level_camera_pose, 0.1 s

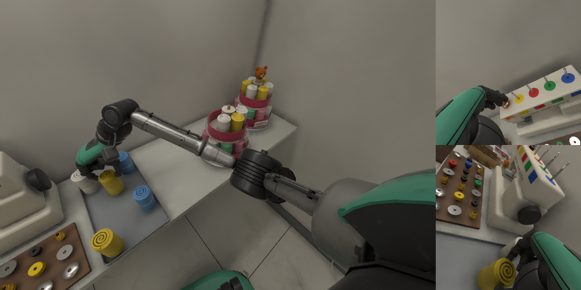R -302 421 270, 0 100 0, -97 -1 -26, 25, tips 15 18 124, 15 73 125, 6 43 72, -10 40 64, -22 39 58. L -502 172 17, 0 100 1, 81 1 -58, 96, tips 15 12 123, 21 -106 124, 4 -106 125, -13 -107 122, -28 -104 102. Base. Head -24 39. Camera 512, 4 72 70, 100 -5 0
R424605317500600500403499474025t500500500i500500500m500500500r500500500l500500500 L375543254500600501581501442096t500500500i500500500m500500500r500500500l500500500 B500500500 E500500

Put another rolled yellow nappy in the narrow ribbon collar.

R430598321500600500405499469011t500503500i500496499m500500499r500501498l501501499
